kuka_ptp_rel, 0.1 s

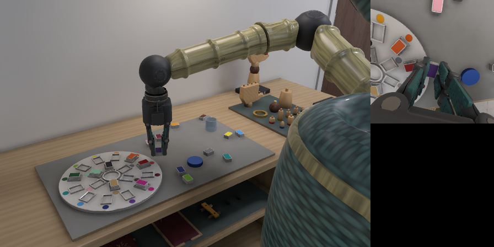R joints 110 21 77 108 106 80 106, 634 92 73, 1 0 -100, -38 -92 0, 20. Torso joints 472. Camera -166 452 578, 78 -44 -44, -49 -87 0

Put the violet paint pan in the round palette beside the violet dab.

PTP_REL {A1 -0.11, A2 -1.89, A3 0.83, A4 0.21, A5 0.25, A6 0.09, A7 -1.30}
GRIP(15.8)
